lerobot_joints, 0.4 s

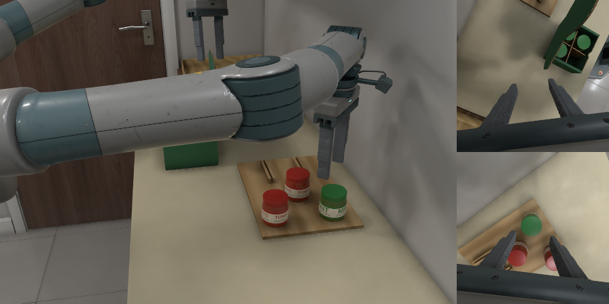R joints 100 34 -101 72 100 -87 98, 732 -278 963, -1 0 -100, -88 -48 0, 71. L joints 106 34 -103 54 -63 94 -54, 743 317 1054, -8 -23 -97, -96 -25 14, 66. Torso joints 664. Base. Camera 144 -929 1455, 41 78 -47, 88 -47 -2
{"right_j1.pos": 99.6, "right_j2.pos": 34.2, "right_j3.pos": -100.8, "right_j4.pos": 71.6, "right_j5.pos": 99.5, "right_j6.pos": -87.4, "right_j7.pos": 98.0, "right_grip.pos": 56, "left_j1.pos": 106.1, "left_j2.pos": 34.4, "left_j3.pos": -103.2, "left_j4.pos": 54.3, "left_j5.pos": -62.8, "left_j6.pos": 94.0, "left_j7.pos": -54.5, "left_grip.pos": 52, "t1.pos": 664.3, "forward.pos": 0.0, "left.pos": 0.0, "turn_left.pos": 0.0}

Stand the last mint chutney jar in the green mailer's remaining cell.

{"right_j1.pos": 99.3, "right_j2.pos": 33.9, "right_j3.pos": -100.9, "right_j4.pos": 69.1, "right_j5.pos": 99.0, "right_j6.pos": -87.3, "right_j7.pos": 98.5, "right_grip.pos": 56, "left_j1.pos": 106.1, "left_j2.pos": 34.4, "left_j3.pos": -103.2, "left_j4.pos": 54.3, "left_j5.pos": -62.8, "left_j6.pos": 94.0, "left_j7.pos": -54.5, "left_grip.pos": 52, "t1.pos": 664.3, "forward.pos": 0.0, "left.pos": 0.1, "turn_left.pos": 0.0}
